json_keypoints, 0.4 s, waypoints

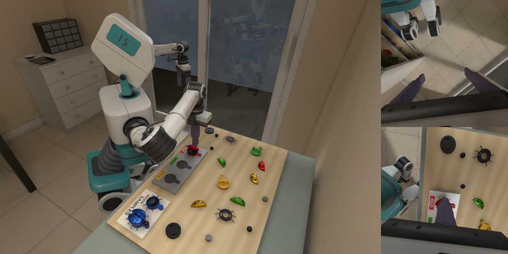R 276 -304 66, 0 -1 -100, 56 -83 0, 0. L 439 201 88, 0 0 -100, 0 100 0, 128. Base. Camera -49 -956 672, 34 74 -58, 91 -42 -1
{"right": {"points": [276.2, -303.5, 185.7, 270.3, -296.1, 65.7, 281.5, -312.7, 65.8]}, "left": {"points": [439.0, 201.4, 208.3, 439.1, 275.2, 88.2, 439.1, 127.2, 88.4]}, "base": [0.0, 0.0, 0.000]}

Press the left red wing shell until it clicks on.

{"right": {"points": [276.1, -304.3, 184.8, 270.3, -296.1, 64.8, 281.5, -312.9, 64.8]}, "left": {"points": [439.9, 200.5, 208.7, 439.9, 274.5, 88.7, 439.9, 126.5, 88.8]}, "base": [0.0, 0.1, 0.000]}
